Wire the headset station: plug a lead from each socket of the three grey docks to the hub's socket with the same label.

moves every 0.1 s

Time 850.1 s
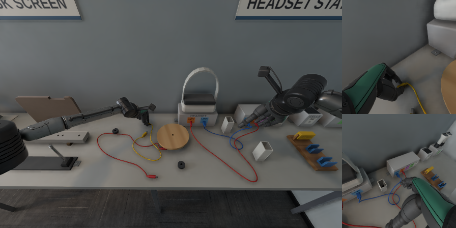C541 R575588338461591517580524555096t515484621i521610622m504610623r487611620l473602603e624549247 L466628375515599499495500400000t515462624i516444625m507455562r490458556l478459551e407556287 E500535

hold
Lt501490497i502511496r500499500
Lt501497499i501504499
Lt500501500i500499500r500501500
Lt500501500r500501500
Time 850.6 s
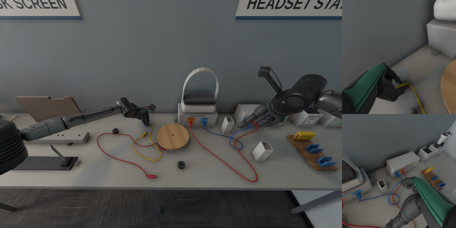C541 R575588338461591517580524555096t515484621i521610622m504610623r487611620l473602603e624549247 L466628375515599499495500400000t515464624i516444625m507455562r490458556l478459551e407556287 E500535

Lt500501500i499498500
Lt500502500i499497500
Lt500505500i499494500m500500502r500500501l500501501
Lt500506500i499493500r500501502l501502503
Lt500507501i499492501m500501507r500501506l500502505
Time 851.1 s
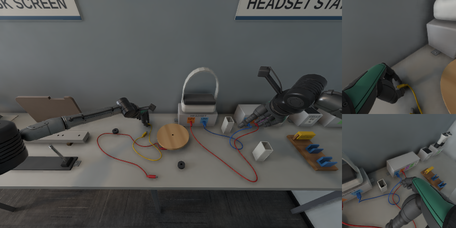C541 R575588338461591517580524555096t515484621i521610622m504610623r487611620l473602603e624549247 L466628375515599499495499400004t515467624i516440625m507455564r490459557l478460552e407556287 E500535

Lt500506501m500503506r500501504
Lt500505501i499495501m500501507r500500503
Lm500500505r500500502l501500502
L500499500t501503500r500500502
L500496500t501501500i500499500m499500503r500500504l501500503
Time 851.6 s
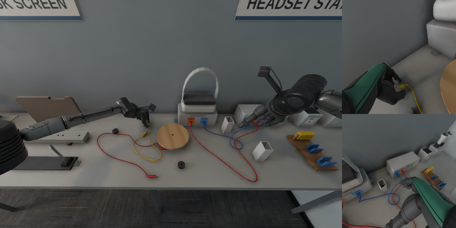C541 R575588338461591517580524555096t515484621i521610622m504610623r487611620l473602603e624549247 L466628375515599499495499400012t515473624i515434626m507457573r490460563l479461557e407556287 E500535

L500490500t501494499i501505499m499500501r500500502
L500482500t501487497i502512497m500500498r500500499l500499499
L499476500500499500500t501483495i502516495m500500497r500500497l501500497e494487499
L496474497500497499500t499502501i499498501m500500501r500500501l500500501e490486497
L491475492500495498500t499508503i499492503l500500502
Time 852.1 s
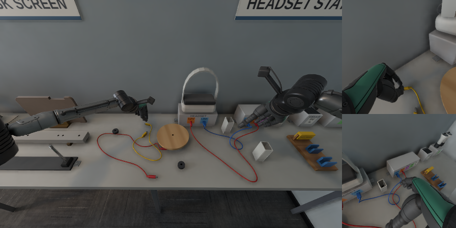C541 R575588338461591517580524555096t515484621i521610622m504610623r487611620l473602603e624549247 L465618375516599499497500400000t516463623i516443624m506457573r490460564l479461558e405552287 E500535

L483479484500491496500r500500502l500500502
L476481479501487494500r500500501l500500501
L472485474501484492500
L471487472501482492500
L472489473502481492500i499499500
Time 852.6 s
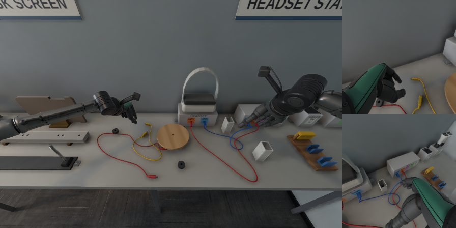C541 R576588338461591517580524555096t515484621i521610622m504610623r487611620l473602603e624549247 L453610363526596507522501403007t515469625i516437626m506457574r490460566l478461560e391549275 E500535

L474489474502482492500
L474490475502482492500
L474489475503482492500
L475490475504481492500
L475490475504481493500
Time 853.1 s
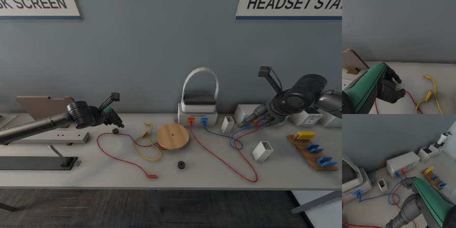C541 R576588338461591516580524555096t515484621i521610622m504610623r487611620l473602603e624549247 L441604351535591522552501415007t515470625i515437626m506457574r490460566l478461560e379548260 E500535

L475490475504482493500
L475490475505482493500
L474489474505482493500
L473489472506482494500
L472488471506482495500
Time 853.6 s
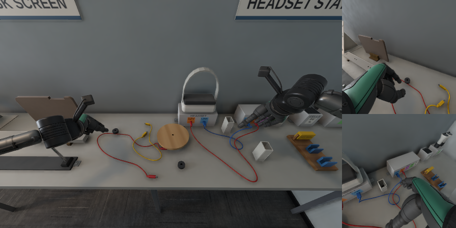C541 R576588338461591516580524555096t515484621i521610622m504610623r487611620l473602603e624549247 L428599339535584542576501435007t515470625i515437626m506457574r490460566l478461560e373543243 E500535

L474488472506483495500
L480491479504487496500
L487494486503492498500
L493497494501496499500
hold
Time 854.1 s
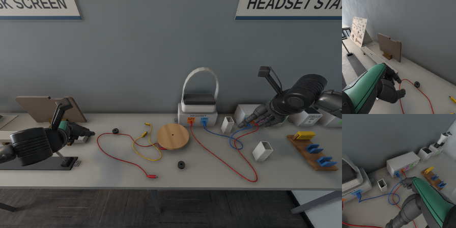C541 R575588338461591517580524555096t515484621i521610622m504610623r487611620l473602603e624549247 L420595331531580552586500449007t515470625i515437626m506457574r490460566l478461560e371538232 E500535

hold
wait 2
Rm500499500
Rt500501500i499499501m500485501r500492502l500501499
Rt500502501i497497501m500453489r500459498l501482505
Rt500503502i495496502m502440465r502434472l504450495
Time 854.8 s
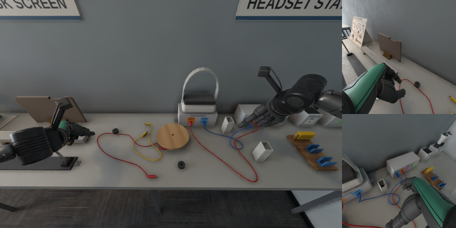C541 R575588338461591517580524555096t515485621i520609622m503590623r487597622l474598606e624549247 L420595331531580552586500449007t515470625i515437626m506457574r490460566l478461560e371538232 E500535

Rm502455456r503443451l505439470
Rm502480468r502471455l504460454
Rr501494476l502487465
Rm500498493r500499494l500500484
Rr501500498l500500494
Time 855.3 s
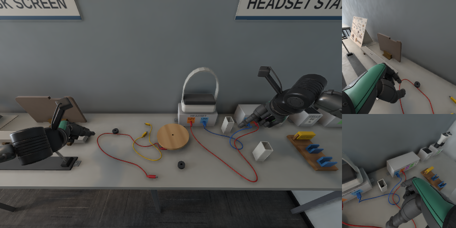C541 R575588338461591517580524555073t515487623i516606624m506544578r490539571l478539564e624549247 L420595331531580552586500449007t515470625i515437626m506457574r490460566l478461560e371538232 E500535

R498500501t500510502i500495502m500500496r500501495l501500496
R494500502500499501500t500516502i500489502
R487499504501498501500t500515501i500489501
R480499507502496500500t499511500i499488500e494506513
R473500509502495500500t499509500i499489500
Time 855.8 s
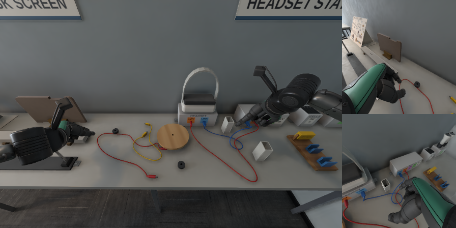C541 R571588340460590516578524558049t515504625i515592625m506544574r490540566l479539560e622551250 L420595331531580552586500449007t515470625i515437626m506457574r490460566l478461560e371538232 E500535

R470500510502495500500t500512500i500488500
R469500510503495500500t500512500i500489500
R469499510503495500500t500510500i500489500
R469500510503495500500t500508500i500488500
R469500510503494500500t500509500i500488500
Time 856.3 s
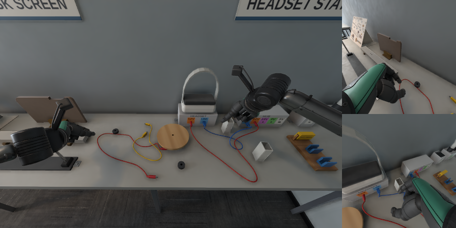C541 R556588345459590517573521565025t515520625i515575626m506544574r490540566l479539560e616558261 L420595331531580552586500449007t515470625i515437626m506457574r490460566l478461560e371538233 E500535

R469500510504494501500t500510500
R469500510504494501500t500504500i500494500
R469500510503494501500t500505500i500496500
R469499511503494500500t500504499i500494499e484505518
R469499511504494500500t500503500i500498500
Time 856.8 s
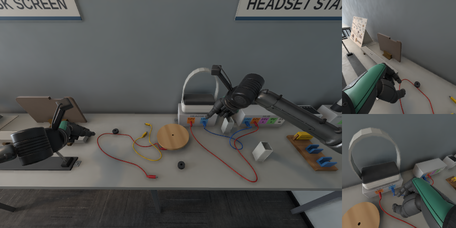C541 R540588350456588517565518574010t515529625i515564626m506544574r490540566l479539560e608563270 L420595331531580552586500449007t515470625i515437626m506457574r490460566l478461560e371538233 E500535

R469500510504493500500t500501500
R469500509504493501500
R469500510504494501500
R469500510504494500500
R469500510503493500500
